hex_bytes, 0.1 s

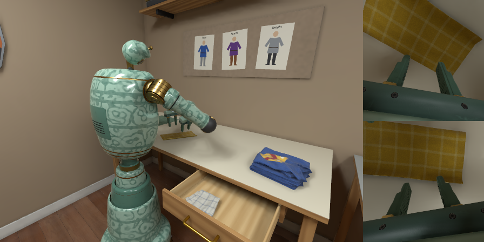R 26 439 1249, -11 92 38, 81 -13 57, 49. L -74 432 1340, 11 99 -11, -82 3 -57, 50. Base. Camera 1320, 0 29 96, 100 1 0

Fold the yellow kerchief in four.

82B7BC8388067F48C18E77E97B18367D285289B86E800800800
